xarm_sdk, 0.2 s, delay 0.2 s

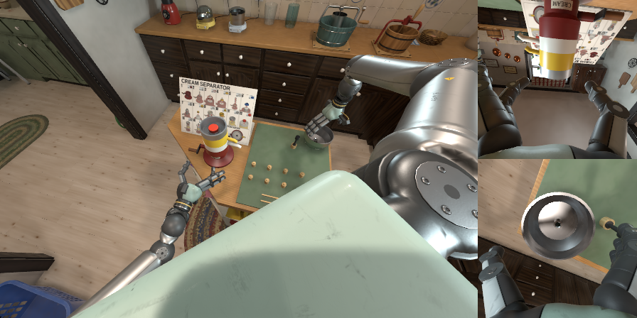R 414 -700 129, -1 0 -100, 15 99 0, 126, tips 0 -94 132, 23 93 135, 0 93 134, -23 93 135. L 475 -51 169, 73 -68 0, 68 73 -1, 93, tips 0 56 145, 23 -102 129, 0 -54 146, -23 -103 129. Base. Head -29 57. Camera 115 -36 740, 47 -26 -84, -48 -88 0
right.set_servo_cartesian([414.5, -700.4, 128.9, -179.9, -0.3, 171.2])
right.set_gripper_position(850)
right.move_thumb(0.0, -94.2, 132.0)
right.move_index(23.0, 92.8, 134.5)
right.move_middle(0.0, 93.0, 134.4)
right.move_ring(-23.0, 93.1, 134.6)
left.set_servo_cartesian([474.8, -50.7, 169.0, -85.2, 89.5, -128.3])
left.set_gripper_position(624)
left.move_thumb(0.0, 56.2, 144.9)
left.move_index(23.0, -102.4, 129.1)
left.move_middle(0.0, -54.0, 146.3)
left.move_ring(-23.0, -102.6, 129.2)
base.move(0.0, 0.0, 0.0)
head.move(-28.6, 57.3)

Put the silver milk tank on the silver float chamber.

right.set_servo_cartesian([415.5, -699.8, 93.2, -179.9, -0.3, 171.2])
right.move_thumb(0.0, -94.0, 132.0)
right.move_index(23.0, 91.9, 134.9)
right.move_middle(0.0, 93.1, 134.4)
right.move_ring(-23.0, 93.4, 133.8)
left.set_servo_cartesian([474.8, -50.8, 168.9, -85.9, 89.5, -129.1])
left.set_gripper_position(621)
left.move_thumb(0.0, 56.0, 144.9)
left.move_index(23.0, -102.7, 128.8)
left.move_middle(0.0, -54.6, 146.0)
left.move_ring(-23.0, -102.6, 129.3)
